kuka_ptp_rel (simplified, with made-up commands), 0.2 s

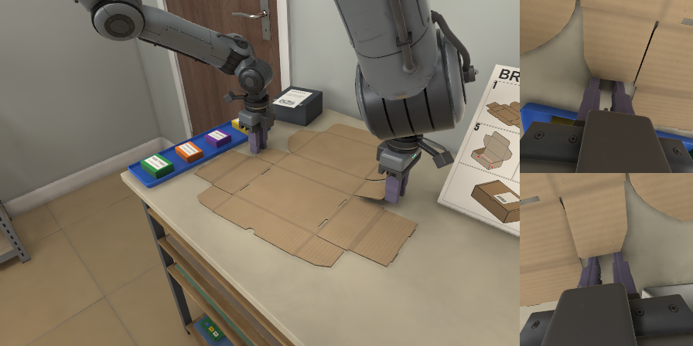R joints 21 11 -24 52 -40 -60 -33, 483 -195 25, 2 1 -100, 100 -2 2, 20. L joints 30 14 -43 44 -46 -53 -19, 483 205 13, 0 8 -100, -100 3 0, 19. Torso joints 617. Base. Camera -183 -434 560, 59 57 -57, 65 -76 -8

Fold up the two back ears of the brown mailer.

R: PTP_REL {A1 -0.99, A2 -0.29, A3 3.77, A4 3.63, A5 -5.20, A6 -2.23, A7 1.96}
R: GRIP(19.9)
L: PTP_REL {A1 0.14, A2 -0.04, A3 0.02, A4 -0.17, A5 0.02, A6 0.05, A7 -0.09}
L: GRIP(19.6)
